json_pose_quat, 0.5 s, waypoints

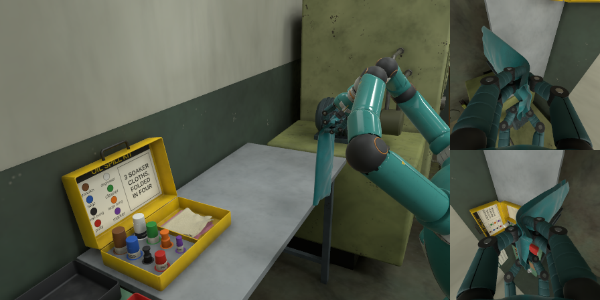R 476 -55 1252, 60 26 -76, -79 0 -62, 0, tips 0 -8 145, 12 4 147, -12 2 146. L 478 46 1254, 60 -23 -76, 78 0 62, 0, tips 0 6 146, 12 -6 147, -12 -5 147. Base. Camera 147 1200 1643, 51 -78 -37, -85 -53 -6
{"right": {"position": [0.476, -0.055, 1.252], "rotation": [0.315, -0.693, 0.633, -0.142], "gripper": 0.000, "thumb": [0.000, -0.008, 0.145], "index": [0.012, 0.004, 0.147], "middle": [-0.012, 0.002, 0.146]}, "left": {"position": [0.478, 0.046, 1.254], "rotation": [0.307, 0.691, 0.636, 0.154], "gripper": 0.000, "thumb": [0.000, 0.006, 0.146], "index": [0.012, -0.006, 0.147], "middle": [-0.012, -0.005, 0.147]}, "base": [0.000, 0.000, 0.000]}

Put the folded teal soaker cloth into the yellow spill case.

{"right": {"position": [0.477, -0.054, 1.252], "rotation": [0.314, -0.693, 0.633, -0.142], "thumb": [0.000, 0.024, 0.124], "index": [0.012, -0.024, 0.130], "middle": [-0.012, -0.022, 0.131]}, "left": {"position": [0.479, 0.047, 1.254], "rotation": [0.307, 0.691, 0.636, 0.153], "thumb": [0.000, -0.028, 0.122], "index": [0.012, 0.020, 0.132], "middle": [-0.012, 0.022, 0.131]}, "base": [0.077, 0.069, -0.002]}
